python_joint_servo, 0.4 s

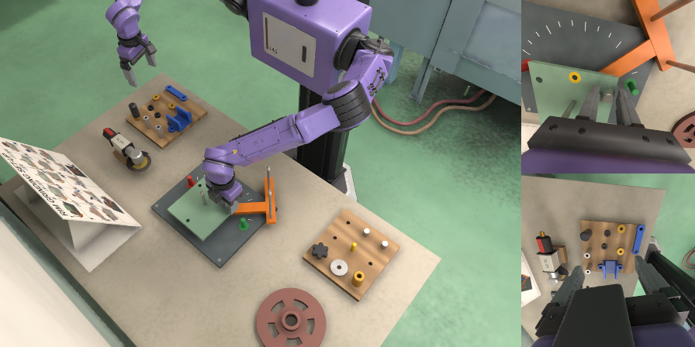R joints 152 74 34 115 71 108 -106, 432 -360 1021, 0 0 -100, -97 -26 0, 94. L joints 115 22 46 82 -39 -74 65, 566 141 904, 0 0 -100, 0 100 0, 32. Torso joints 741. Base. Camera 939 661 1965, -40 -40 -82, -67 74 -4
right.servo_j([2.660, 1.291, 0.592, 2.011, 1.235, 1.877, -1.849])
right.gripper.move(0.094)
left.servo_j([2.001, 0.380, 0.807, 1.439, -0.675, -1.286, 1.130])
left.gripper.move(0.032)
torso.move(0.741)
base.move(0.000, 0.000, 0.000)

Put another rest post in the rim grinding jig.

right.servo_j([2.659, 1.292, 0.591, 2.013, 1.234, 1.876, -1.847])
left.servo_j([2.181, 0.484, 0.842, 1.529, -0.560, -1.470, 1.173])
